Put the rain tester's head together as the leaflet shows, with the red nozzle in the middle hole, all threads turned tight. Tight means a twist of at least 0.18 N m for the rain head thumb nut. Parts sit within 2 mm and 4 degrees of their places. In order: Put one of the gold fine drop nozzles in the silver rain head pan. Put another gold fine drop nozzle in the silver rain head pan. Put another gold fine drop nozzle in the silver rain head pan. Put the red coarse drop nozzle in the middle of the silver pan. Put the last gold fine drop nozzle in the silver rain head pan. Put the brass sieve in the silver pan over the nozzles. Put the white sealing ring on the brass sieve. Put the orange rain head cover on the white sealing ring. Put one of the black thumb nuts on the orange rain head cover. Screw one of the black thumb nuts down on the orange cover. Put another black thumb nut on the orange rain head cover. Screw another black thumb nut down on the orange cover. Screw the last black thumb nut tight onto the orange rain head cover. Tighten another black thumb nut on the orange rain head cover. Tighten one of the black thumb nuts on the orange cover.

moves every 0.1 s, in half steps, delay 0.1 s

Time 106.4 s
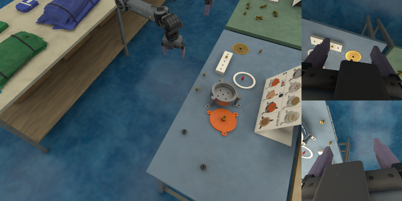C557 R522696453513599505409509541094e454649516 L586695552505599488541509591094e516645608

hold
B500500497
B501500491
B503500482
B504499472
B505499463
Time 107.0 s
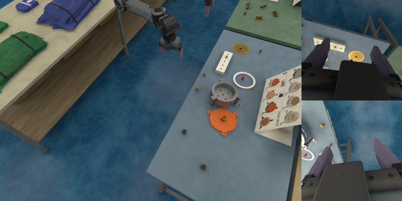C557 R516696449513599504411510545094e451649515 L585695545504599487546509588094e518645604

B506499455
B508499448
B509498441
B509498435
B509498430
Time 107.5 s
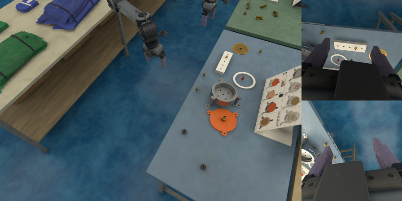C557 R486696435514599501425510565094e441649515 L576695511501599487566509575094e525645587

B510498426
B511498423
B511497422
B511497422
B511498422
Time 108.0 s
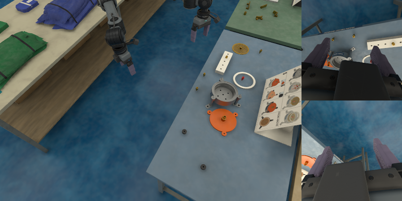C557 R449696428513599497445510583094e425649518 L556695478497599487584509554094e527645563

B511498423
B510498425
B510498429
B509498434
B508498440
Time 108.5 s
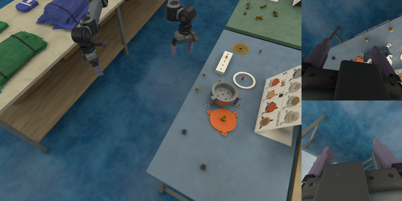C557 R407696433512599493473510596094e413649525 L524695448494599488596509526094e523645539

B507498447
B507499454
B506499461
B504499470
B503500479
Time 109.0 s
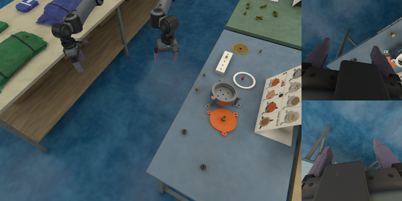C557 R388696440511599492487510599094e406649531 L506695437492599489599509512094e517645526

B502500488
hold
hold
hold
hold
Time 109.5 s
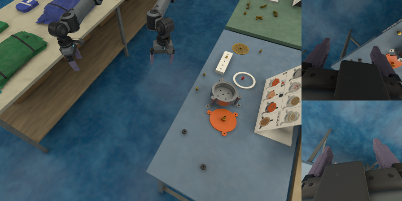C557 R385696441511599492489509599094e405649532 L503695436492599490599509510094e516645525

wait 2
R500504500
R500512500e500512500 L500498500e511512497
R500518500e500520500 Le520520494
R501522501e500526500 Le524524493
R500526500e500528500 Le527526490
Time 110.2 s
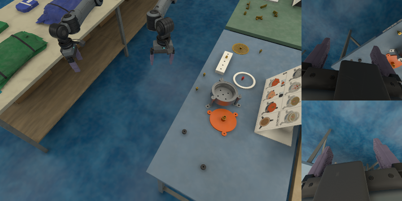C557 R385700441511599492489509599094e405652532 L503695436492599489599509510094e520649524

R500532500e500532500 Le528530489
R500534500e500536500 Le530532487
R500538500e500538500 Le533534484
R500540500e500540500 Le533534484
R500540500e500540500 Le530532484
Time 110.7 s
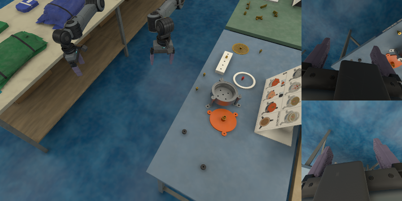C557 R385710441511599492489509599094e405662532 L503695436492599489599509510094e528658520

R500540500e500540500 Le527530484
R500540500e500540500 Le524530484
R500538500e499540499 Le521530484
R500534500e499536499 Le520526486
R500528500e500532500 Le514524489
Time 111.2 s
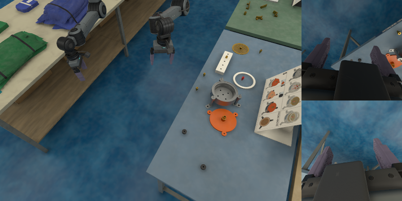C557 R385720441511599492489509599094e405673532 L503695436492599489599509510094e535666516

R500524500e500526500 Le501524499
R500522500e500520500 L500502500e492524506
R500516500e500514500 Le490520507
R500508500e500508500
hold
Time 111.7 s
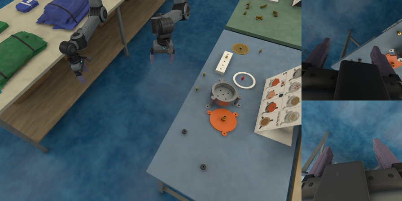C557 R385726441511599492489509599094e405678532 L503695436492599490599509510094e534671517

hold
hold
R500508500e500506500 L500508500e497508503
R500520500e500518500 L500520500e497520503
R500532500e500532500 L499532501e500532500
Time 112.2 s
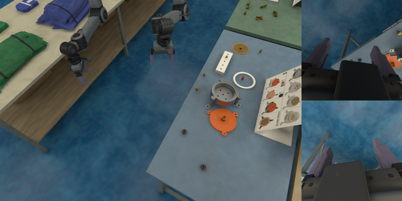C557 R385729441511599492489509599094e405680532 L503698436492599490599509510094e534673517

R500542500e503540500 L499542501e499540501
R500552500e503542500 L500552500e496544504
R500548500e500540500 L500548500e497542503
R500540500e500540500 L500540500e500540500
R500538500e500540500 L500538500e500540500
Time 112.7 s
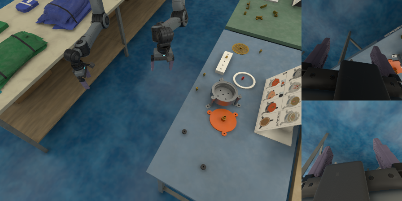C557 R385741441511599492489509599094e406691531 L503709436492599490599509510094e533685517

R500540500e500540500 L500540500e500540500
R500540500e500540500 L500540500e500540500
R500540500e500540500 L500538500e500540500
R500538500e500540500 L500538500e500540500
R500538500e500540500 L500538500e501540499
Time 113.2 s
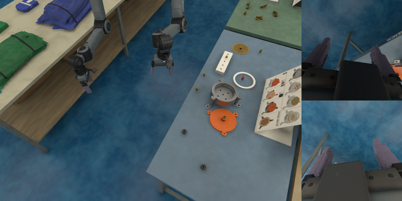C557 R385753441511599492489509599094e406702532 L503722436492599490599509510094e533696518

R500530500e499540501 L500532500e504538496
R500518500e497530500 L500518500e504528496
hold
hold
hold
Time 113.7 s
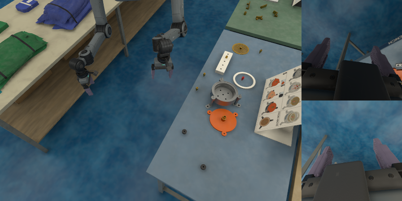C557 R385756441511599492489510599094e405709532 L503725436492599489599509510094e534702517

hold
hold
L530506496490510487500
L562512494479520473500
L589516496470528462500
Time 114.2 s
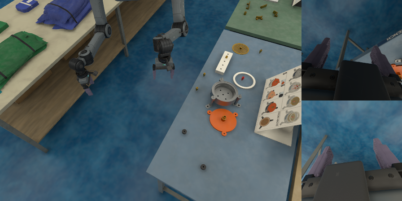C557 R385756441511599492489510599094e405709531 L510726436501598482600500502094e540702520

L603516493467536453500
L607514491469540449500
L606512493470542445500
L606512493473540442500e610456537
L606512493474536441500e603442518
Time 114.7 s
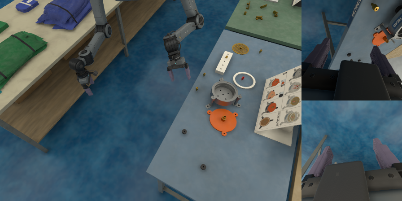C557 R385756441511599492489509599094e405709531 L539730434533579449581448473094e568696533

L606510493477532438500e589434499
L606510496479526436500e569438484
L606510496477516438500
L606508496474508441500
L599512497472500443500e476526510
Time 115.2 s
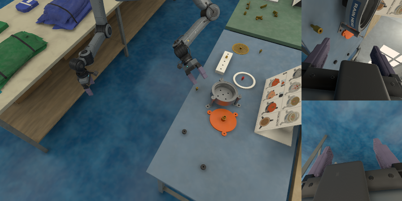C557 R385756441511599492489509599094e405709532 L572733432558532425526405480094e583684531

L591522500472492452500e449552520
L559536506480492469500e443554520
L530544504489494486500e451542513
L510532501496496496500e467524504
L501512501
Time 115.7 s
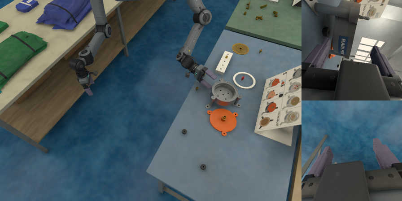C557 R385756441511599492489509599094e405709532 L584740433566509425505400493094e572695535

hold
hold
hold
L508502489e493504501
L520504477e490508501
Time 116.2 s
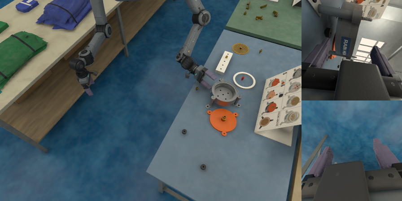C557 R385756441511599492489509599094e405708532 L584741432566509426506400493094e571695535

L524504473
L523504475
L523504475
L523504475499500501500
L523504475
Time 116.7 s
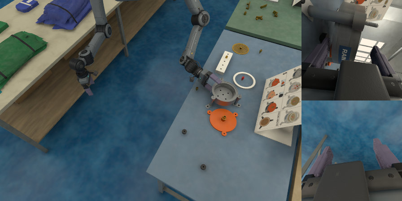C557 R385756441511599492489509599094e405709532 L592742424567509426506400494094e570695532

L521504476
L513506484
L501508499
L490506513
L482506521
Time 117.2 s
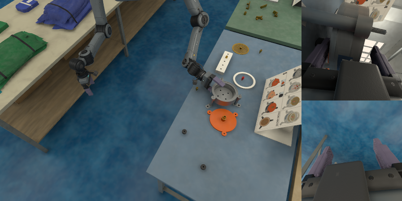C557 R385756441511599492489510599094e405709532 L593743422567508426506400494094e569696531

L476506527
L476506527
L476506527
L476506527
L473506527
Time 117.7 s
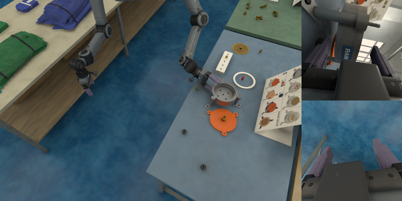C557 R385756441511599492489509599094e405709532 L588743428567508426506400495094e569697535

L475506528
L476506527
L476506527e490510521
L475506528e486514528
L475506525e484514530
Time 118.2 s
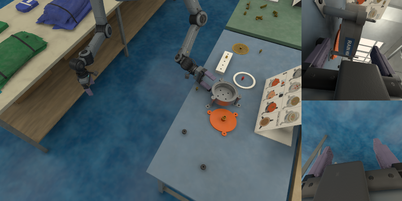C557 R385756441511599492489510599094e405709532 L582743435567508426506400495093e567699540

L483502517e489510523
L492498508e494506514
Le499502507
L500498500
hold
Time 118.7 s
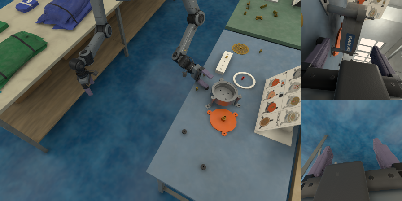C557 R385756441511599492489509599094e405709532 L580742437566509426506400494094e565701543

hold
L516484513504498501500e510498524
L535472527508494506492e523494545
L562480545517490508500e545478551
L581492558524488510487
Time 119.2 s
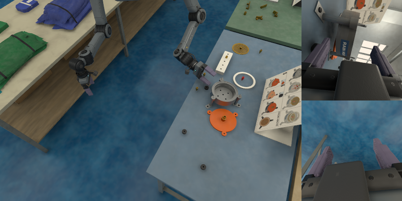C557 R385756441511599492489509599094e405709532 L588739443569517430511401487094e571698551

L589498564528490511500
L589502566533492510481
L589504569534496508500e583416547
L586504566535498507495
L586502564537502506500
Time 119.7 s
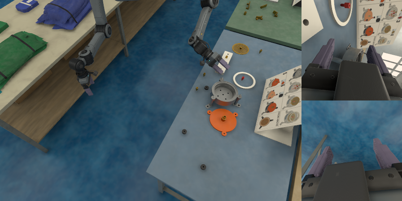C557 R385756441511599492489509599094e405709532 L612739461571543444520411458070e592678565

L581502564537504506495
L576502562537506503500
L574504557537510503495e504460561
L574502557535512504500e473506575
L575502561535512504495e456534572
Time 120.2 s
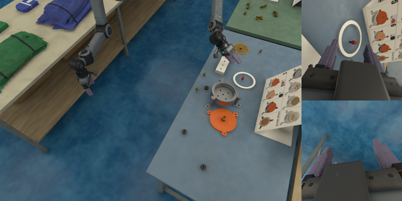C557 R385756441511599492489510599094e405708532 L634739478566562457518432429060e598662581

L575502561535514501500e458540551
L574500559535516501495
L572500555534516503500
L572500555531516503496
L571500557531518503500e524464490
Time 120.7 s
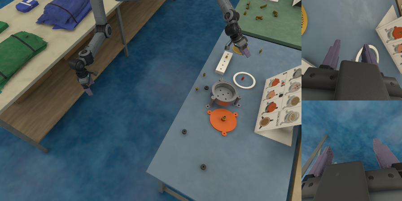C557 R385756441511599492489509599094e405709532 L655740494559575470507458409046e594664588

L569500555533520504495e524468484
L571500554531520506500
L569502555531518506495
L571502557531518506500e520482466
L568506554530518507500e518484462
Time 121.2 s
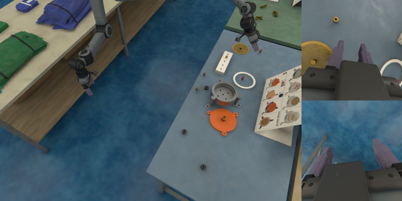C557 R385756441511599492489509599094e405709532 L674740510550585484490487401036e600657582

L552520544524516507500
L538528530516510504500
L518520516508504500500
L504508504503500500497
L500500500500500500497
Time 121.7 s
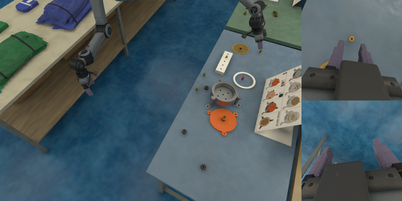C557 R385756441511599492489509599094e405709532 L683745517546588491482500402036e603654574

L501498499500500500497
L500500500500500500497
L500500500500500500497
hold
L500500500
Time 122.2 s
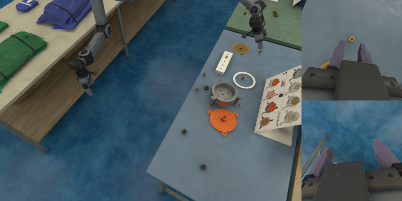C557 R385756441511599492489509599094e405709532 L683745517546588491481500402033e604654574

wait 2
L511524497
L521544496
L523544494
L518536496
L510520499
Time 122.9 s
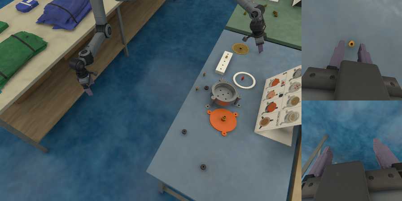C557 R385756441511599492489509599094e405709532 L688754516546588491481500402033e603659565

hold
hold
L500500500500500500467
hold
hold
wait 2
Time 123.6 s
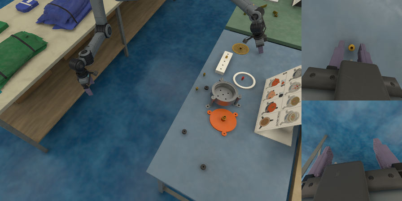C557 R385756441511599492489509599094e405709532 L688755516546588491481500402030e603660564

hold
hold
hold
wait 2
L493476490
L482452479500498500500
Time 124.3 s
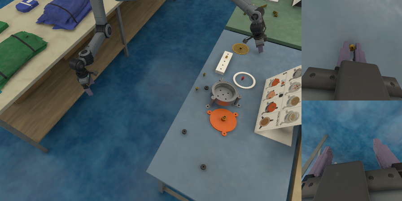C557 R385756441511599492489509599094e405709532 L687753515546588491481499402013e603659566

L463450455500496500500
L443460432500494500500
L432470421500494500500e504496484
L431476417500494500500
L432476418501494501500
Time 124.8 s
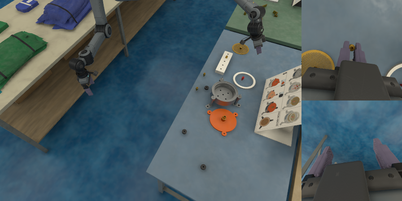C557 R385756441511599492489509599094e405709532 L672742497547588493486500401013e604657565

L431478419501494501500
L431478419500494500500
L431478417499494501500
L432478418499494501500
L432478418500494500500
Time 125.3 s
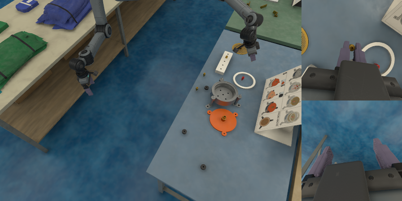C557 R385756441511599492489509599094e405709532 L653736475547588496492499400013e601665550

L431480419501494501500
L431478417501494501500
L432478418500494500500
L432476415499494499500e441536410
L432476418500494497500e418552410
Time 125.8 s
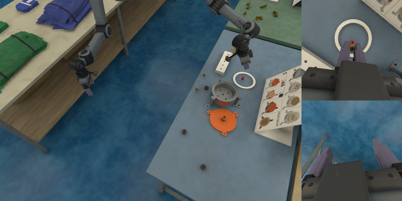C557 R386756441511599492489509599094e405709532 L632728449547588498498499400013e590674526

L431480422501494499500e416544419
L432482424500494500500e429524435
L433480422500492500500e448508448
L435490424500494500500e462492453
L436504425499496499500e476478453
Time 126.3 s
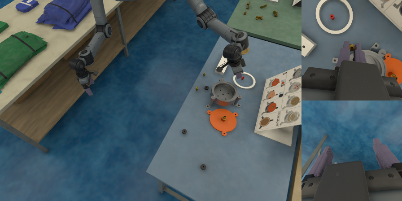C557 R385756441511599492489509599094e405708532 L615724429546589502504500400013e572679507

L449530441499496499500e489476463
L466556460500496500500e494482477
L484568482e499490490
L497562494
L503538500
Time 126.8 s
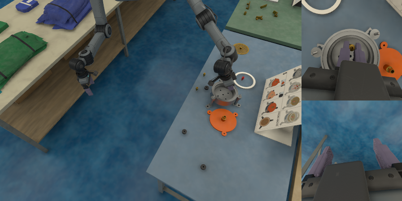C557 R385756441511599492489509599094e405709532 L606738419547588504507500400013e570675501

hold
L500502500
hold
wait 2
L499508501
L499518501500500497500
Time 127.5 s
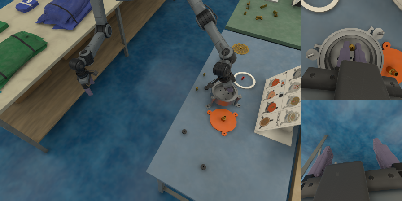C557 R385756441511599492489509599094e405709532 L607739419547588503507500400013e570675501

L499520501
L500516500
L500516500
L500516500
L499516499
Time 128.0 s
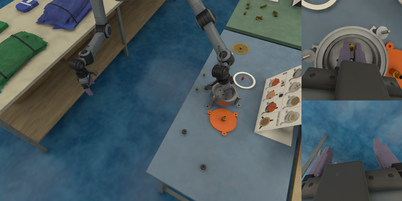C557 R385756441511599492489509599094e405709532 L606745420548588503507500400013e569675501

L499514499
hold
L500502500
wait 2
L500500500500500500510
L500500500500500500507
hold
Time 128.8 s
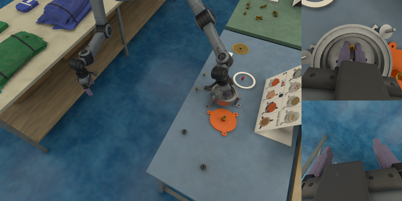C557 R385756441511599492489509599094e405709532 L606747420548588503507500400019e569675501

hold
hold
hold
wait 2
L500478500
L493454501501504501500
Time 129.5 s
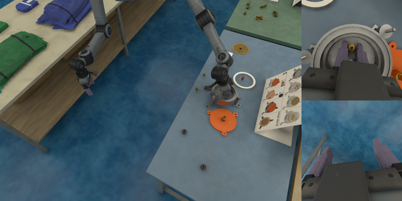C557 R385756441511599492489509599094e405709532 L606745420548588503507500400020e569675501

L473444510504522507500
L451444521506542511505
L429464531506560514500
L417486535506572514508e441576545
L412500540504576510500e421582554
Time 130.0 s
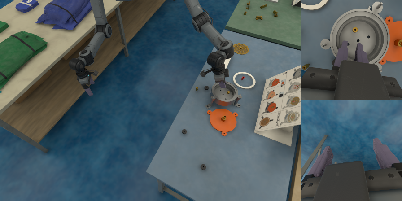C557 R385756441511599492489509599094e405709531 L591733425537592487463502407021e563689511

L411508541501576507510e412576559
L411510541499576504500e415564565
L411512541494576500500e429552571
L414522538492574497500e476540589
L425534533492564494500e528524602
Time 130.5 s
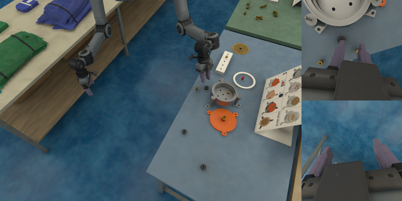C557 R385756441511599492489509599094e405708531 L567736437517592464411499455031e545705531

L452544520493542496500e561504589
L477548509496518499503
L492530500497506500500
hold
hold
